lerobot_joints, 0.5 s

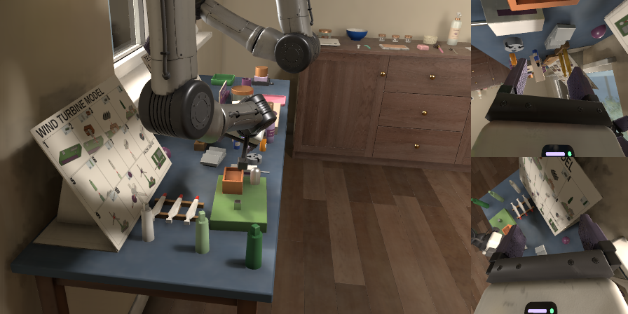R joints -19 2 4 132 53 -99 113, 281 -133 333, 13 75 -65, 99 -17 0, 94. L joints -3 9 -96 86 -49 -53 41, 70 -133 114, 51 -53 -68, 86 35 37, 72. Torso joints 733. Base. Camera -333 881 581, 33 -84 -43, -92 -38 3
{"right_j1.pos": -19.0, "right_j2.pos": 1.8, "right_j3.pos": 4.5, "right_j4.pos": 131.9, "right_j5.pos": 53.3, "right_j6.pos": -99.5, "right_j7.pos": 112.7, "right_grip.pos": 100, "left_j1.pos": -2.5, "left_j2.pos": 9.4, "left_j3.pos": -95.9, "left_j4.pos": 85.9, "left_j5.pos": -48.9, "left_j6.pos": -52.6, "left_j7.pos": 40.6, "left_grip.pos": 76, "t1.pos": 732.7, "forward.pos": 0.0, "left.pos": 0.0, "turn_left.pos": 0.0}

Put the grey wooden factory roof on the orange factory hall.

{"right_j1.pos": -19.1, "right_j2.pos": 1.8, "right_j3.pos": 4.5, "right_j4.pos": 131.9, "right_j5.pos": 53.3, "right_j6.pos": -99.4, "right_j7.pos": 112.6, "right_grip.pos": 100, "left_j1.pos": 3.0, "left_j2.pos": 8.2, "left_j3.pos": -102.5, "left_j4.pos": 81.8, "left_j5.pos": -56.8, "left_j6.pos": -50.9, "left_j7.pos": 32.9, "left_grip.pos": 76, "t1.pos": 733.2, "forward.pos": 0.0, "left.pos": -0.2, "turn_left.pos": 0.0}
